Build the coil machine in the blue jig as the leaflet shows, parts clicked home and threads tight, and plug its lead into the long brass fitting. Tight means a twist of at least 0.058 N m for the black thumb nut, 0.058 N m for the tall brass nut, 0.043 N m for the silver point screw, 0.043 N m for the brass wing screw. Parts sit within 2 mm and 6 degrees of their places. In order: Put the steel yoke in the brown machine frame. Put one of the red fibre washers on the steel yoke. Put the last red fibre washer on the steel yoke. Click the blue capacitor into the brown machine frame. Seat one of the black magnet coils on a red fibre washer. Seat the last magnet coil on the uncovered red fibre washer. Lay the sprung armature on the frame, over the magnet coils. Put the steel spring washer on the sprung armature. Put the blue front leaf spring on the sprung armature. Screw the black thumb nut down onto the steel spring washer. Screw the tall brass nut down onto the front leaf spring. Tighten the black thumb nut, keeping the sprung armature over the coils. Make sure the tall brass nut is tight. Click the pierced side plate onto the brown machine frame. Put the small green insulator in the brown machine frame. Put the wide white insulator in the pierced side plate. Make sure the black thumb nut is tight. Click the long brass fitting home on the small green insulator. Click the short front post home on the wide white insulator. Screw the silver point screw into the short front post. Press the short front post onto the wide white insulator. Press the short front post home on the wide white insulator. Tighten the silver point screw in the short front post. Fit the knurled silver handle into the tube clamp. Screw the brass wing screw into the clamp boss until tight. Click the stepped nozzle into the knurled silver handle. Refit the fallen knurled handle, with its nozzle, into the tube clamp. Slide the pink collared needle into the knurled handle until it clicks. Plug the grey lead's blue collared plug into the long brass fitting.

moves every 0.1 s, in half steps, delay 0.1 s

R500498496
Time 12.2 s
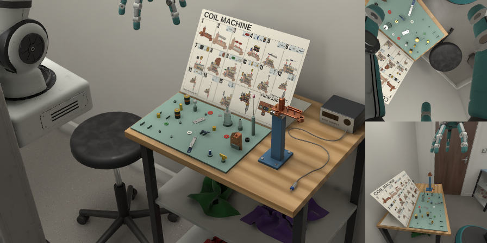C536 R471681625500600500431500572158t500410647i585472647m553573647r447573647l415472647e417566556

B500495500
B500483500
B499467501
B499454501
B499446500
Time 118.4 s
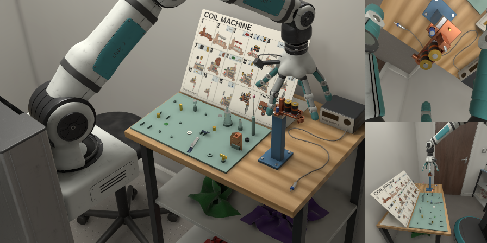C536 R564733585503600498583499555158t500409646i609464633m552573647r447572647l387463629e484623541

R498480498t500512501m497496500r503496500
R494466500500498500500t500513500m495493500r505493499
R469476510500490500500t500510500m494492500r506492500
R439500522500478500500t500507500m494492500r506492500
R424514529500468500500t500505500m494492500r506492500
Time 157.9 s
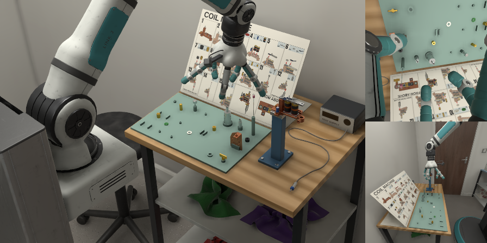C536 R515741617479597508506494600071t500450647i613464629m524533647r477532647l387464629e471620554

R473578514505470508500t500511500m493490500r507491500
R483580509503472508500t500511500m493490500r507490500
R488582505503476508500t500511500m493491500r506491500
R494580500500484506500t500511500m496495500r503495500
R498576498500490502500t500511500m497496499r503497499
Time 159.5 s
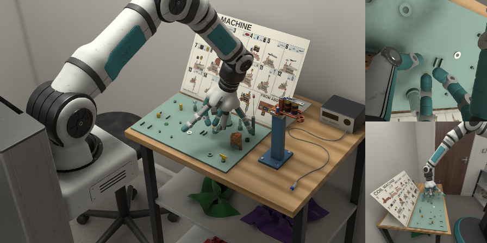C536 R508779621469595502477490597018t500481645i609464633m510513645r490513645l389464631e480645567

R502508500i504499496
R502514500
R502516500
R502514498
R500510496i503499497
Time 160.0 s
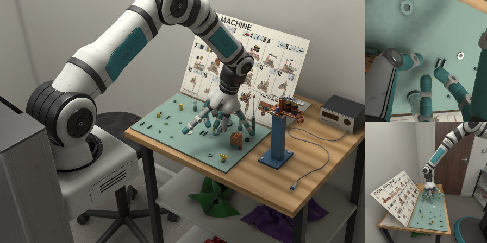C536 R509782621469595502477490597024t500480647i610464632m512516646r488516647l387464629e481648568

R498506494
R493502490i504499496
R489498489
R487496489
R487498487
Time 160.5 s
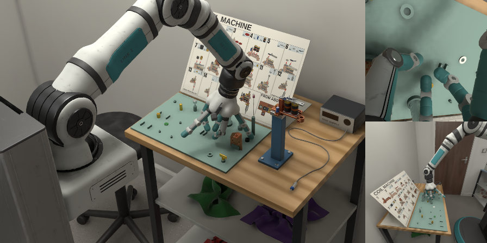C536 R508783620469595502477490597024t500480647i610464632m512516646r488516647l387464629e481647568

R489498487
R489498487
R489498487
R491498489
R496498494
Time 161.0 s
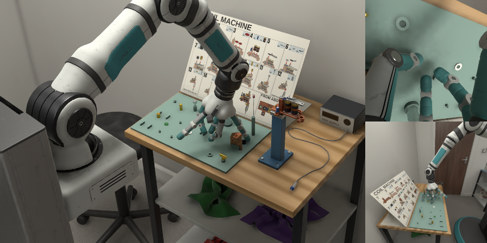C536 R504783617469595502478490597024t500480647i610464632m512516646r488516647l387464629e480645567

hold
hold
R514476497500500498500
R532454496500498494500
R559440488498494476500
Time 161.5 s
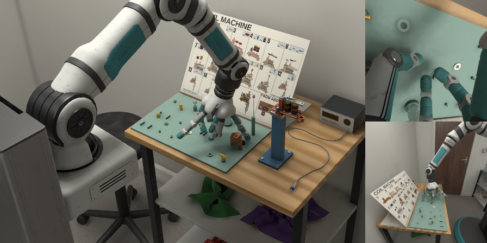C536 R506780617470595502477491597024t500480647i610464632m512516646r488516647l387464629e480644567

R583442481499490460500
R593452480499488458500
R589476480500490468500
R563528486499496482500
R532572492499498492500
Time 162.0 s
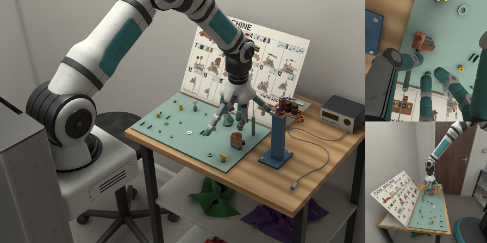C536 R529772612499600500468499595024t500480647i610464632m512516647r488516647l387464629e480636562

R508576495
R500550498
R498522498
R498506496
R500500496
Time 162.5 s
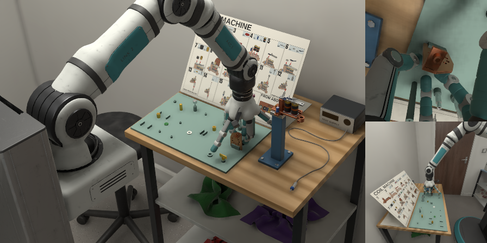C536 R530784612500600500467500595024t500480647i610464632m512516647r488516647l387464629e483645565

hold
hold
hold
R500510500
R500522502
R500522500
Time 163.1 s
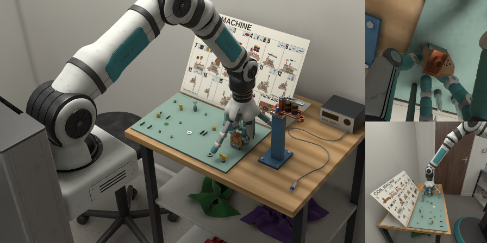C536 R530787612500600500467500595024t500480647i610464632m512516647r488516647l387464629e483647565

R500512498
hold
hold
Rt500503500i503499497m498497500r502497500
Rt500505500m497496500r503496500
hold
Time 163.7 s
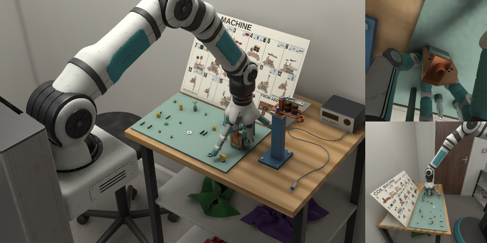C536 R530789613500600500467500595023t500480647i610464632m512516647r488516647l387464629e484648566

Rt500505500m497496500r503496500
Rt500505500m497496500r503496500
Rt500505500m497496500r503496500
Rt500501499m499499499r501499499
Rt500505497i501499499m497496497r503496497l502500502
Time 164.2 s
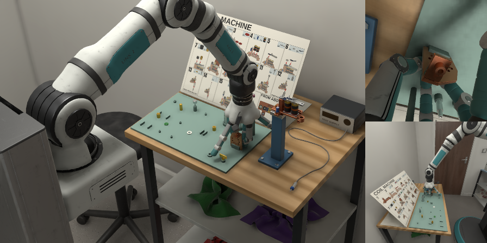C536 R530788613500600500467500595011t500487647i611464631m508511647r492511647l387464629e484648566

Rt500510493i498500502m494492494r505493494l505501504
Rt500513492i495502504m493490493r507491493l506502505
Ri493503506l506502505
Ri494502505r506492495l506502505
Ri494502505r506493495l506502505
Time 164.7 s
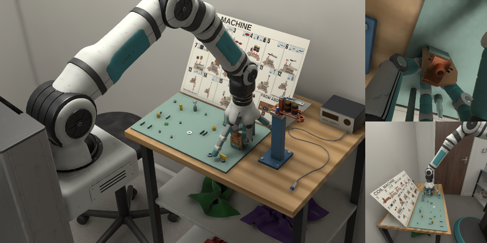C536 R530789613500600500467500595008t500488646i605466636m507510646r493509645l393465634e484648566

Ri494502504l506502505
Ri497501502l506502504
R500498498
R500490498i497501502r507493495
R500476498l504501502
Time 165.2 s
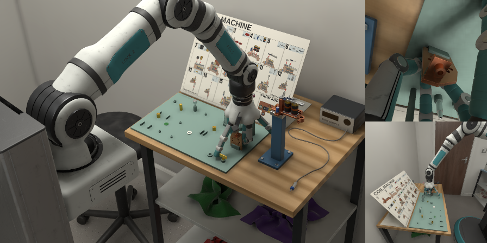C536 R530789613500600500467500595009t500488646i600468640m507511646r492509646l402468641e484648566

R500460496m494490494l505501503
R496440502
R493418514l504501502
R490402527500506500500
R490392537500516500500
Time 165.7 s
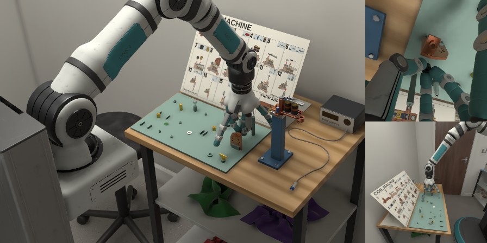C536 R529774615500600500468500595009t500488646i596469642m508511646r493510646l408470644e479636563

R503392522500522500500l501501500
R527394488500526502500
R549402457500522502500l502501501
R562412438
R566422430
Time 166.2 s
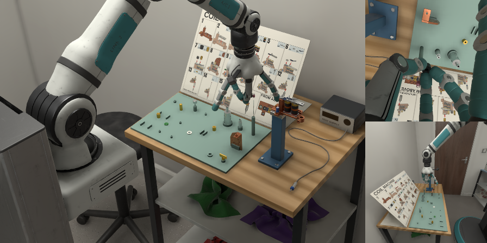C536 R536746613500600501486500599009t500488646i596469642m508511646r493510646l410471645e475624554

R567426426
R565432426
R560442430
R549462445
R532488464
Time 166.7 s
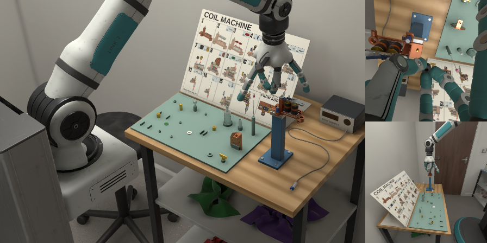C536 R551730596500600501486499599009t500488646i596469642m508511646r493510646l411471645e478619544

R515504481
hold
hold
R498500498m494489493
hold
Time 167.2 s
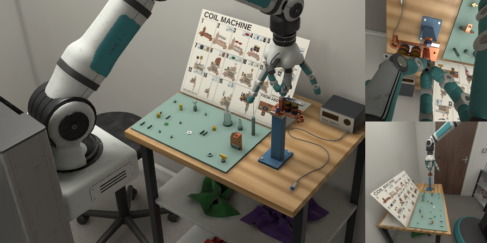C536 R556729592500600500486500599009t500488646i596469642m508511646r493510646l411471645e479619542

hold
R500500500
R500504500
R500506500
hold
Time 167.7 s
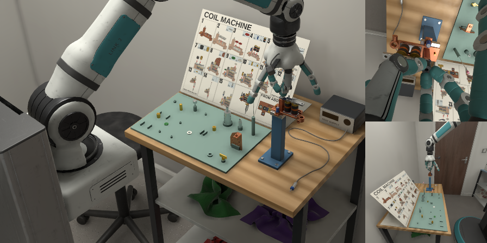C536 R556730592500600500486500599009t500488646i596469642m508510646r493510646l411471645e480620543

R500502498
R500502498
hold
hold
hold
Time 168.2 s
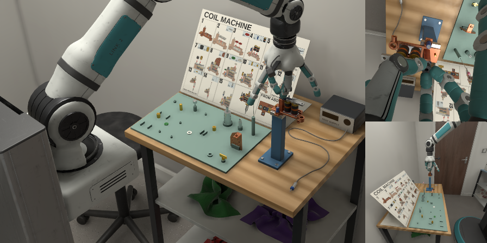C536 R556731592500600500486500599009t500488646i596469642m508510646r493510646l411471645e480620543

R498500498
R498502498
R500504498
hold
R498500498
R498500498
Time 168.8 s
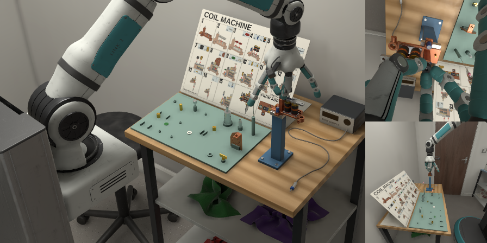C536 R556732592500600500486500599008t500488646i596469642m508510646r493510646l411471645e480621543

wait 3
R498502498
hold
hold
R498500498500528500500
R498502498500556500500
R498502498500568500500
R498500496500570500500
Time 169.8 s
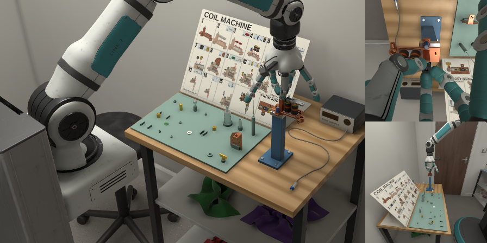C536 R556732592500600500518500598008t500488646i596469642m508510646r493510646l411471645e480621543

R498500498500570500500
R498502498500570500500
R498502498500570500500
R498502498500564500500
R498500498500540500500
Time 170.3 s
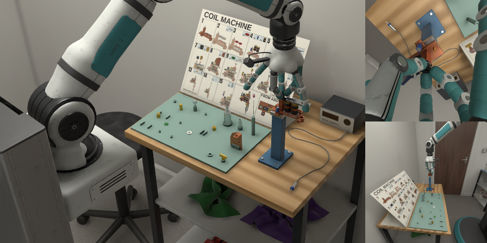C536 R556732592501600500572500569008t500488646i596469642m508510646r493510646l411471645e480621543

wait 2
Rt501511494m493489493r506494496
Rt501508496m494492495r504495497
Rt500503499m498497499r502498499
R498502498t500500499m501500500r500500499
Rt500500499m501500500r500501500
Rt500499499m501501499
Rt500499500r500501500
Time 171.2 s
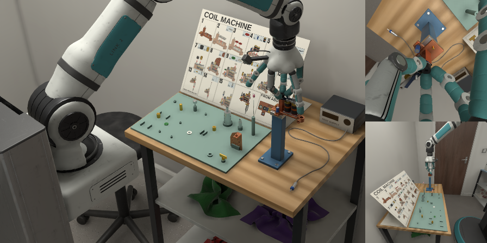C536 R556732592501600500577500564011t500487646i596469642m509511647r492511646l411471645e480621543

Rt500497500m502503500r498503500
Rt500497500m502503500
Rm501502500
Ri507498495r499502500l489497494
Rt500499500i512496491r499501500l487496492
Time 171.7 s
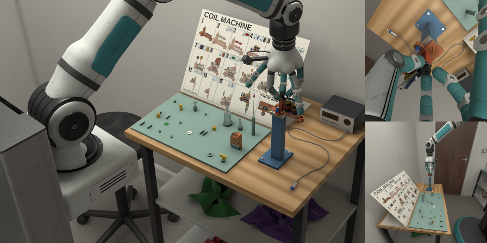C536 R556733592500600500577500564018t500483646i597468641m511514646r490514646l409471644e480621543

Rt500499501i512496490m500501501l484495489
Ri509497492l488496491
Ri506498494l489496492
Rl493497494
R498496498l496498496
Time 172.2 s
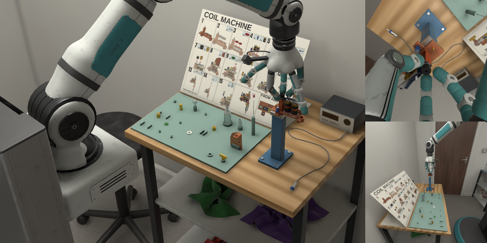C536 R556733592500600500577500564020t500482647i610464631m511515647r490514646l390464632e480621543

R500482498i501500500
R500472498
R500476498i501500500
Rl499500500
hold
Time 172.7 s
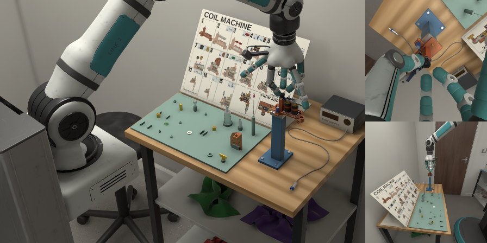C536 R556728592501600500577500564020t500482647i613464629m511515647r490514646l387463629e479619542

hold
R498500498500458500500t500504500m498497500r501498501
R498498498500414500500t500505500m497496500r502497501
R498498498500396500500t500505500m497495500r503496500
R500498498500394500500t500505500m497495500r504495500
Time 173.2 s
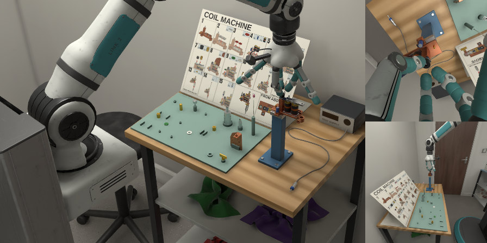C536 R556729592500600500545500589014t500486647i613464629m509512647r491513647l387463629e479619542

R500498498500392500500t500506497i499500501m496495497r504495497l501500501
R500498498500394500500t500501500i500499500m499498500r501499500l501500500
R498498498500394500500t500500501m499500500r501499500
R498498496500394500500t500499501l499500499
R498498496500394500500l496499496
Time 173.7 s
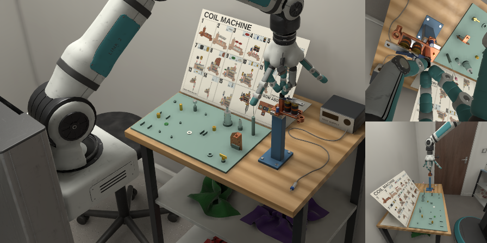C536 R556729592500600500442500582006t500489647i612463630m507509647r493509647l391464632e479619542

R500498498500394500500l496499496
R500498498500394500500l496499496
R500498498500394500500
R498498498500394500500
R498498498500400500500
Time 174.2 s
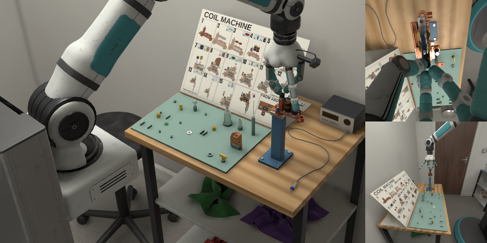C536 R556729592500600500400500507006t500490646i612463630m507509647r493509647l389464631e480620542

R498500498500436500500
hold
R500498498
hold
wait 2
R498502498
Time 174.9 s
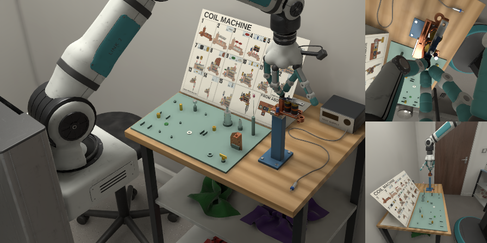C536 R556729592500600500405500470006t500490646i612463630m507509647r493509647l389464631e480620543

R498504498
R498506498
R498506498
R498506496
R500506498502506500500
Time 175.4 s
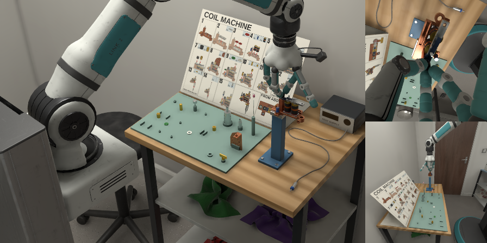C536 R556730592500600500405500470006t500490646i612463630m507509647r493509647l389464631e480620543

R500504498500542500500
R498502498500582500500t500499501
R498504498500604500500
R498502496500608500500m498499499r501499499
R500502496500608500500
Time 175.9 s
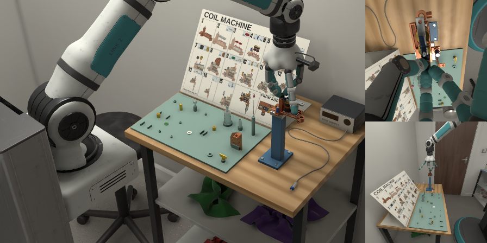C536 R556731592500600500404500529006t500490647i612463630m507509647r494509647l389464631e480620543

R500504498500606500500
R498504498500606500500
R498502496500608500500m498500499
R498502496500608500500m497500499
R498502498500606500500
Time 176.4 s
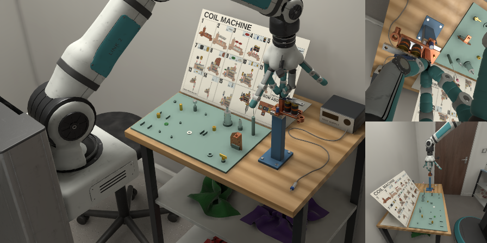C536 R556731592501600500480500598006t500490647i612463630m507509647r494509647l389464631e480620543

R498502498500606500500t500499500r501498499
R498502496500608502500m498499499
R498502496500608502500
R500502498500606500500t500499501
R498502498500606500500t500499501
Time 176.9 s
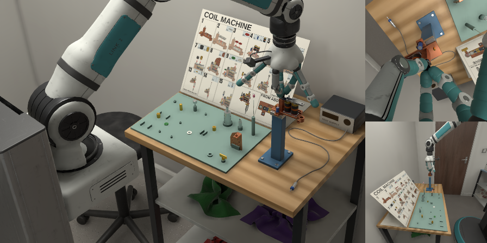C536 R556731592500600500563500578006t500489646i612463630m506509646r493509647l389464631e480620543

R498502496500608500500
R498502496500608500500
R498502496500606500500m499498499r501498499
R498502498500606500500m499498500
R498502498500608500500
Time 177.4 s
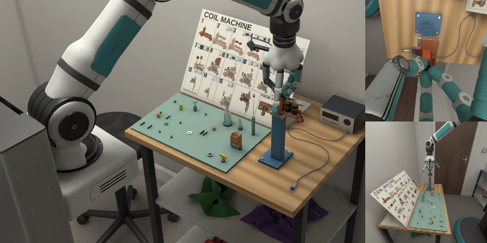C536 R556731592500600500598500482006t500489647i612463630m507508647r494509647l389464631e480620543

R498502498500608500500
R498502496500608500500
R498502496500606500500m498499499r501497499
R498502498500606500500t500501500
R498502498500608500500t500501499
